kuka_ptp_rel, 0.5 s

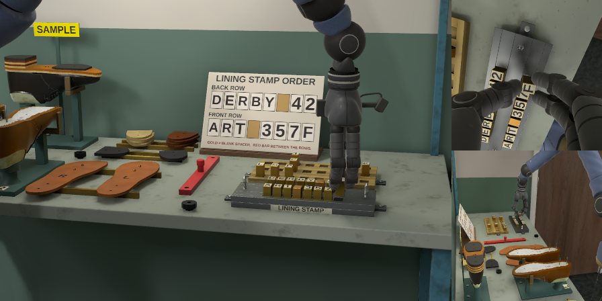R joints 6 134 -57 106 -30 30 -85, 334 -901 872, 5 -1 -100, -100 -7 -5, 12, tips 0 -17 176, 15 16 177, -15 18 178. Torso joints 531. Base. Camera -1084 -784 1294, 96 7 -25, 7 -100 -1

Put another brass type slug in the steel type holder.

PTP_REL {A1 -0.08, A2 -0.40, A3 -0.10, A4 0.01, A5 0.12, A6 -0.44, A7 0.02}
GRIP(0.0)
